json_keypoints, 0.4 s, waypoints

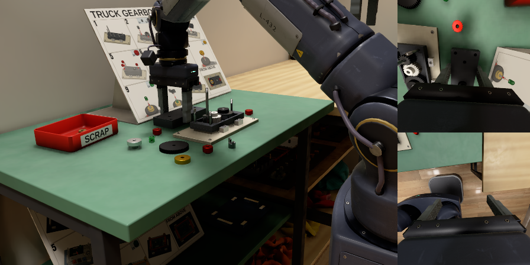R 266 -276 217, 0 0 -100, 0 -100 0, 110. L 578 47 21, 0 0 -100, 100 3 0, 57. Camera -22 703 263, 60 -74 -31, -78 -62 -3
{"right": {"points": [266.6, -276.4, 337.2, 266.4, -211.3, 217.3, 266.4, -341.3, 217.2]}, "left": {"points": [577.6, 46.2, 141.1, 616.2, 48.0, 21.1, 539.0, 45.6, 21.1]}}

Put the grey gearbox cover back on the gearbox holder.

{"right": {"points": [266.5, -276.4, 337.2, 266.4, -211.4, 217.2, 266.4, -341.4, 217.2]}, "left": {"points": [528.2, 45.2, 250.0, 561.6, 46.6, 130.1, 495.1, 44.6, 130.0]}}
